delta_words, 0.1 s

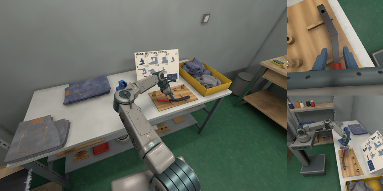R 227 673 706, 58 82 0, 0 0 -100, 36. Base. Head -18 43. Camera 745, 0 69 73, 100 0 0

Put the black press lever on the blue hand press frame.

R right 3 down 8 away 1 tipaway 0 B500500500
